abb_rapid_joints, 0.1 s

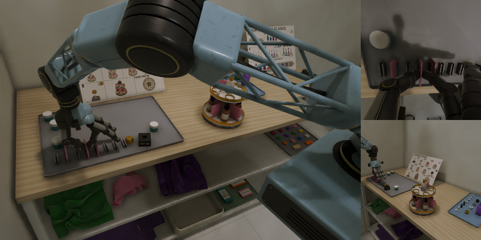R joints -57 69 -42 74 40 57 111, 727 422 54, -1 -13 -99, -18 -97 14, 0, tips 0 -12 175, 30 109 170, 0 10 178, -30 108 169. Torso joints 584. Camera 40 601 684, 60 -53 -60, -60 -79 10
MoveAbsJ [-57.2,69.3,-41.7,74.2,40.4,56.8,111.2], vmax, fine, tool0;
g_MoveTo 0.0;
Set_thumb [0.0,-11.9,175.5];
Set_index [30.3,109.0,169.6];
Set_middle [0.0,9.7,177.9];
Set_ring [-30.3,108.2,168.9];
Set_torso [584.3];

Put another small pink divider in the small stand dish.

MoveAbsJ [-57.3,69.1,-41.7,74.2,40.3,56.9,111.3], vmax, fine, tool0;
Set_thumb [0.0,-1.6,170.4];
Set_index [30.3,108.2,169.8];
Set_middle [0.0,-6.9,170.3];
Set_ring [-30.3,100.2,173.9];
